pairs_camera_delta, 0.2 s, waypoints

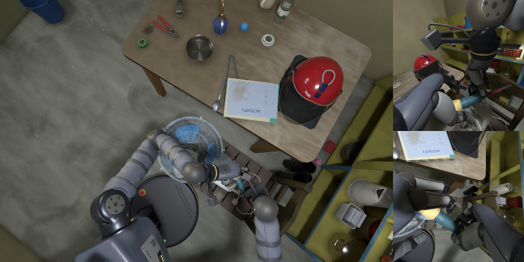R 198 253 857, -43 35 83, 76 -35 54, 17, tips 15 31 124, 22 65 126, 4 61 125, -12 58 122, -27 60 109. L 158 194 823, 36 48 80, -88 47 12, 51, tips 15 -14 124, 24 -80 125, 6 -80 125, -10 -40 66, -21 -39 59. Camera 1897, -1 -13 -99

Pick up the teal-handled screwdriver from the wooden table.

R: position x=+0 y=+0 z=+0 rotation rx=+0.1 ry=+0.0 rz=+0.0 grip=-15 thumb thumb_x=+0 thumb_y=+31 thumb_z=-13 index index_x=-2 index_y=-21 index_z=-8 middle middle_x=+1 middle_y=-9 middle_z=-4 ring ring_x=+0 ring_y=-5 ring_z=-2 little little_x=+0 little_y=+1 little_z=+0 | L: position x=-6 y=-10 z=+0 rotation rx=-5.0 ry=-2.7 rz=-1.1 grip=+1 thumb thumb_x=+0 thumb_y=+0 thumb_z=+0 index index_x=+0 index_y=+0 index_z=+0 middle middle_x=+0 middle_y=+1 middle_z=+0 ring ring_x=+0 ring_y=+0 ring_z=-1 little little_x=+0 little_y=+0 little_z=+0
